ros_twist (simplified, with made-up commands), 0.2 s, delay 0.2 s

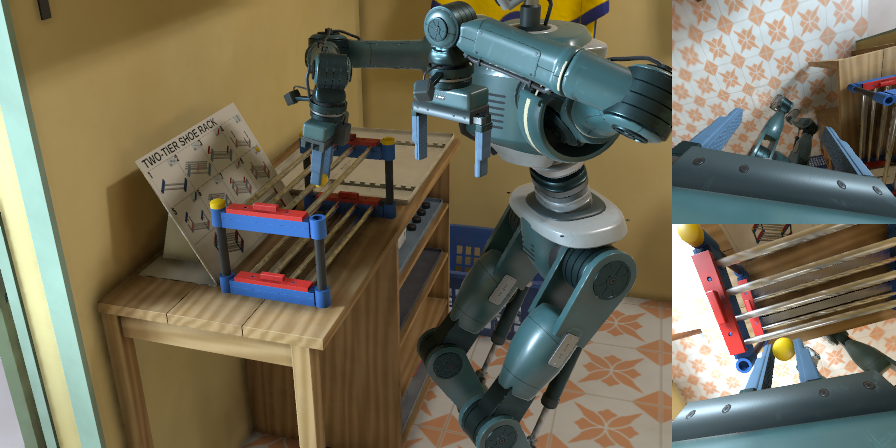R 445 -20 239, 13 -12 -98, -61 -79 1, 28. L 300 280 352, -1 0 -100, 48 -88 0, 110. Base. Camera 738 1361 784, -20 -88 -42, -97 25 -5

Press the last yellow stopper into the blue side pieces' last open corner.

right_twist: {linear: {x: -0.001, y: 0.050, z: 0.001}, angular: {x: -0.04, y: 0.03, z: 0.06}}
right_gripper: {position: 0.020}
left_twist: {linear: {x: 0.000, y: 0.000, z: 0.000}, angular: {x: 0.00, y: 0.00, z: 0.00}}
left_gripper: {position: 0.110}
cmd_vel: {linear: {x: 0.000, y: 0.000}, angular: {z: 0.00}}
